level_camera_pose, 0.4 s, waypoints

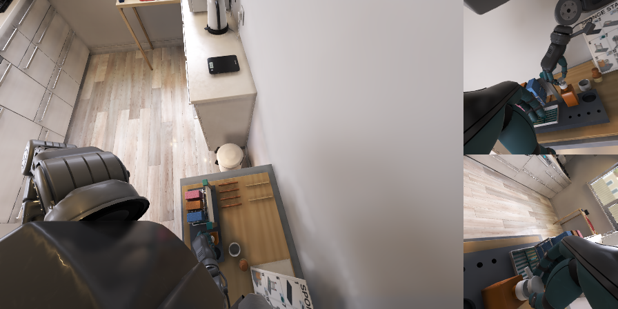R -93 716 -78, 23 95 21, -67 0 74, 22, tips 15 27 124, 24 65 126, 6 64 125, -10 42 56. L -342 645 -129, 20 98 5, -82 20 -53, 52, tips 15 -13 125, 23 -81 126, 7 -80 125, -10 -40 66. Base. Camera 888, 0 92 39, 100 0 0
R477679230523595521433500574022t500500500i500500500m500500500r500500500 L414661218520598505418520447052t500500500i500500500m500500500r500500500 B500500500

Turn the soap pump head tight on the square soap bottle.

R476680230527595515449501586008t502518495i498490498m500494498 Lm500501500
